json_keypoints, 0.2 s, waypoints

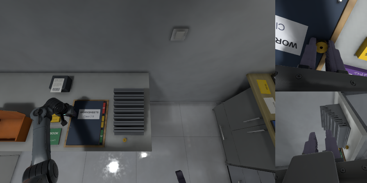R 109 -210 151, 97 25 -3, 0 -10 -99, 20. L 441 450 42, 1 0 -100, -16 99 0, 22. Base. Head 0 66. Camera 220 0 922, 41 0 -91, 0 -100 0
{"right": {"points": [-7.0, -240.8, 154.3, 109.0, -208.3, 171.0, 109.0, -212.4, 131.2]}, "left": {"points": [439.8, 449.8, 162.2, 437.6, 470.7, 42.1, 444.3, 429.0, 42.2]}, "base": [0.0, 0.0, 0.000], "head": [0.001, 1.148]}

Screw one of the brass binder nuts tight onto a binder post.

{"right": {"points": [-8.4, -241.6, 154.0, 107.6, -209.2, 170.8, 107.7, -213.3, 131.0]}, "left": {"points": [438.2, 448.3, 162.1, 441.2, 457.7, 42.1, 435.2, 438.5, 42.1]}, "base": [-0.1, 0.1, 0.000]}
